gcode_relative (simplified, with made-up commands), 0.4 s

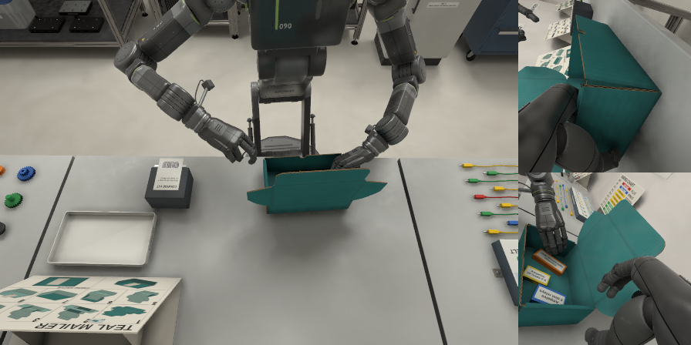R 413 -193 1039, 18 29 -94, 48 81 34, 48, tips 15 15 124, 24 78 125, 6 78 125, -10 40 66, -21 39 60. L 444 110 881, 61 -16 -78, 9 99 -13, 29, tips 15 -24 124, 19 -67 125, 4 -69 126, -12 -69 122, -28 -71 109. Base. Camera 887 -168 1740, -51 2 -86, 7 100 -2

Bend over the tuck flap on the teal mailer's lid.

T1 G91 G1 X2.3 Y0.8 Z-1.2 A0.0 B0.0 C0.0 S47.7
T2 G91 G1 X0.0 Y0.0 Z0.0 A0.0 B0.0 C0.0 S31.0
T2 M100 (index) 2.9 -2.0 0.7
